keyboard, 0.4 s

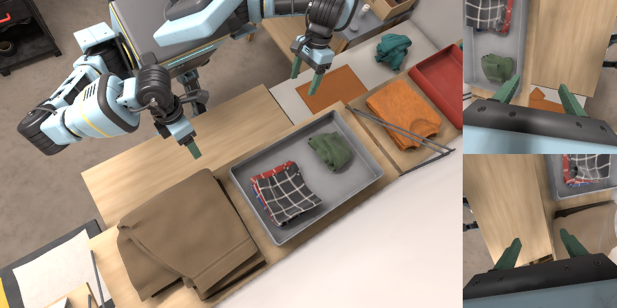R -35 740 306, 32 93 -19, 50 -34 -80, 78. L 290 737 513, -1 92 -38, -42 34 84, 78. Base. Camera 1988, 10 93 35, 99 -10 0

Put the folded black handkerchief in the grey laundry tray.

B -37 0 0.0
